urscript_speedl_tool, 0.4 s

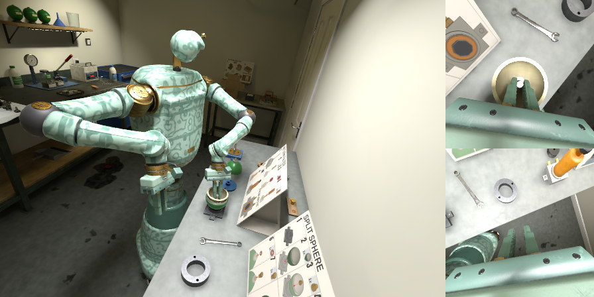R -127 511 501, 17 94 -30, -36 -22 -91, 19. L 66 639 750, 10 92 -37, -96 0 -27, 13. Base. Camera 733, 7 47 88, 99 -14 0

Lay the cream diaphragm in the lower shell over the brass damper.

speedl(in_tool([0.000, 0.000, 0.000, 0.00, 0.00, 0.00]), a=5) # right
rq_move(211) # right
speedl(in_tool([-0.012, -0.001, 0.032, 0.00, 0.00, 0.00]), a=5) # left
rq_move(255) # left
set_base([0.000, 0.000, 0.000])
